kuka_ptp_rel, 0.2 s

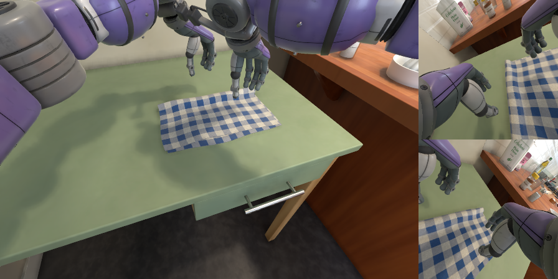R joints 140 14 -98 78 70 -91 95, 640 -34 898, -4 2 -100, 85 -53 -5, 46, tips 15 16 124, 21 77 126, 4 78 126, -12 78 122. L joints 130 14 -83 36 98 -66 -22, 739 86 898, -3 3 -100, -75 66 5, 47, tips 15 -16 125, 21 -77 126, 4 -77 125, -13 -78 122. Torso joints 266. Base. Head 6 46. Camera 207 8 1149, 69 7 -72, 10 -100 0

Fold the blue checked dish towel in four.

R: PTP_REL {A1 0.09, A2 -0.01, A3 0.07, A4 0.09, A5 0.04, A6 -0.10, A7 0.06}
R: GRIP(46.8)
L: PTP_REL {A1 0.06, A2 0.29, A3 -0.07, A4 0.67, A5 -0.10, A6 0.05, A7 0.41}
L: GRIP(46.0)
SET_base({forward 3.9, left 27.5, turn_left -3.74})
